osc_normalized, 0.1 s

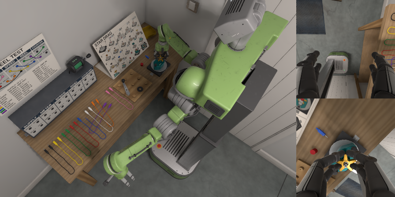R 472 -228 98, 0 0 -100, -77 -63 0, 1, tips 18 -9 145, 18 9 145, -18 17 146, -18 -17 146. L 151 566 190, 1 -1 -100, 100 0 1, 126, tips 18 74 147, 18 -74 147, -18 -74 147, -18 74 147. Base. Camera -26 639 1309, 26 -39 -88, -79 -62 4

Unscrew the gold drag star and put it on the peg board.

[0.006, 0.014, 0.000, 0.008, -0.005, 0.331, 1.00, 0.000, 0.000, 0.000, 0.000, 0.000, 0.000, 0.000, 0.000, 0.000, 0.000, 0.000, 0.000, 0.000, 0.000, 0.000, 0.000, 0.000, 0.000, -1.00, 0.000, 0.000, 0.000, 0.000, 0.000, 0.000, 0.000, 0.000, 0.000, 0.000, 0.000, 0.000, 0.000, 0.000, 0.000]
